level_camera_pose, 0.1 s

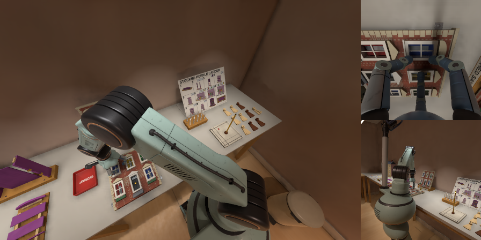R -353 690 227, 0 100 0, 3 0 100, 40, tips 0 -28 147, 24 14 147, -24 14 147. Base. Camera 745, 0 78 63, 100 0 0
R412672307500600500503500600040t500500500i500500500m500500500 B500500500

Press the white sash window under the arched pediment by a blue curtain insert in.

R405673303499600500503500600040t500499500i501500500m500500499
